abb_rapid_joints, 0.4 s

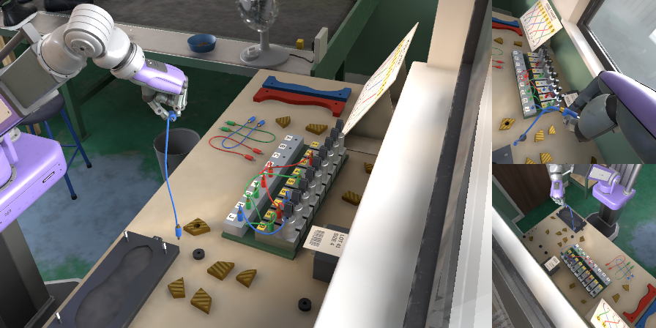R joints 3 125 120 28 -98 -32, 604 68 438, -5 6 -100, 76 65 1, 0, tips 16 38 121, 16 60 122, 7 32 70, -8 29 65, -17 31 57. Torso joints 590. Base. Camera 1101 -645 962, -34 71 -61, 92 40 -4
MoveAbsJ [3.5,125.3,119.7,28.3,-98.0,-31.9], vmax, fine, tool0;
g_MoveTo 0.0;
Set_thumb [15.6,37.5,121.0];
Set_index [15.9,60.5,121.9];
Set_middle [6.8,32.4,70.2];
Set_ring [-7.9,29.4,64.6];
Set_little [-17.0,31.0,57.1];
Set_torso [589.8];
Set_base [0.0,0.0,0.0];

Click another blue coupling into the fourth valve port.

MoveAbsJ [-9.0,127.4,91.3,25.2,-98.2,-31.7], vmax, fine, tool0;
Set_thumb [17.6,52.7,114.3];
Set_index [17.9,44.9,117.0];
Set_middle [6.8,32.3,69.6];
Set_ring [-8.7,29.9,64.0];
Set_little [-16.2,31.1,58.4];
Set_base [-0.1,0.0,0.0];
